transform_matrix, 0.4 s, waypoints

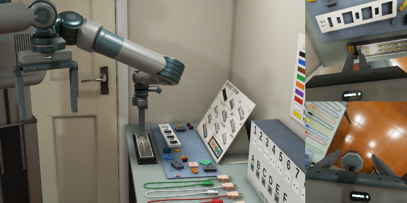R 625 -14 434, 0 0 -100, 0 -100 0, 128. L -30 619 50, 0 0 -100, 92 -39 0, 18. Base. Camera 1716 -318 803, -83 47 -30, 49 87 1
right matrix: 1.000 0.000 -0.002 0.625 0.000 -1.000 -0.001 -0.014 -0.002 0.001 -1.000 0.434; gripper: 0.128
left matrix: 0.392 0.920 -0.001 -0.030 0.920 -0.392 0.004 0.619 0.004 -0.002 -1.000 0.050; gripper: 0.018
base: 0.000 0.000 0.000

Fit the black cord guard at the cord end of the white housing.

right matrix: 1.000 0.000 -0.001 0.626 0.000 -1.000 -0.002 -0.014 -0.001 0.002 -1.000 0.434
left matrix: 0.391 0.920 0.003 -0.030 0.920 -0.391 -0.001 0.617 0.000 0.003 -1.000 0.045; gripper: 0.013
